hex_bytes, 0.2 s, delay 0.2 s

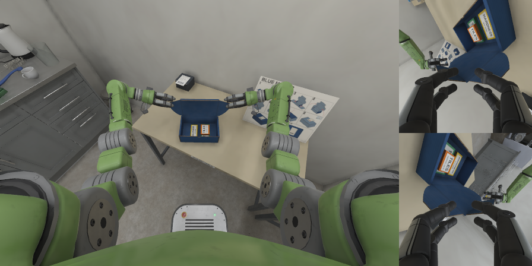R 159 552 542, -89 45 13, -45 -72 -53, 28, tips 18 -24 146, 18 19 145, -18 24 147, -18 -25 147. L -156 550 547, 89 45 12, -44 72 53, 29, tips 18 24 146, 18 -21 146, -18 -24 147, -18 25 147. Base. Head 0 57. Camera 1586, 0 84 54, 100 0 0

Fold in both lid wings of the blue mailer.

7BD79A7C88939A34C1BDA8008008008008008008008008008008008007C08627C47749B1B65BE7800800800800800800800800800800800800800800800800800
